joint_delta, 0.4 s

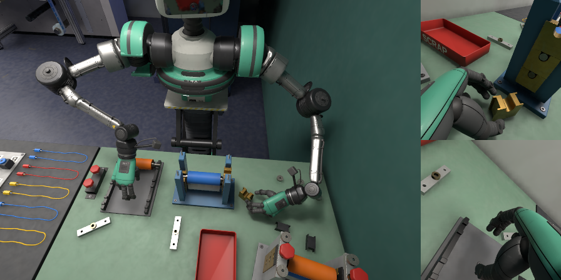R joints 75 66 -97 128 33 -68 78, 422 -198 100, -1 -5 -100, 100 -3 0, 59, tips 15 10 124, 24 83 126, 7 84 125, -10 40 66, -21 39 59. L joints 36 60 -56 74 133 -65 -41, 411 258 41, -46 -57 -68, -77 63 0, 43, tips 15 -17 124, 24 -75 126, 6 -76 125, -10 -41 66, -22 -39 60. Torso joints 360. Base. Camera 775 98 849, -62 -3 -78, -6 100 1

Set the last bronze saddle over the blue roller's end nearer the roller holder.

Rt500500500i500500500r500500500l500500500 L487498499509499515496486t500493499i499504499m500504500r500500500l500500500 B500500500
